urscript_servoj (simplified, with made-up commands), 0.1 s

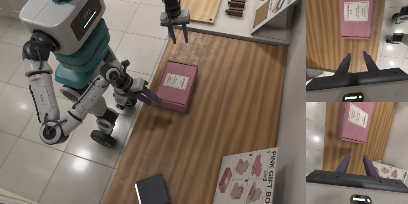R joints 53 49 -56 128 48 -85 -32, 485 -159 177, 53 17 -83, 83 8 55, 50. L joints 87 49 -85 110 80 -88 -15, 474 209 177, 17 1 -98, -96 -24 -17, 50. Torso joints 384. Base. Camera 779 -613 1133, -27 41 -87, 92 39 -10
right: servoj([0.9219, 0.8626, -0.9726, 2.2354, 0.8378, -1.4842, -0.5501])
right: rq_move(154)
left: servoj([1.5133, 0.8480, -1.4900, 1.9263, 1.3898, -1.5444, -0.2567])
left: rq_move(156)
set_torso([0.384])
set_base([0.000, 0.000, 0.0000])

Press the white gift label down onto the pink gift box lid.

right: servoj([0.9217, 0.8588, -0.9763, 2.2360, 0.8306, -1.4878, -0.5461])
left: servoj([1.5138, 0.8537, -1.4880, 1.9275, 1.3923, -1.5469, -0.2591])
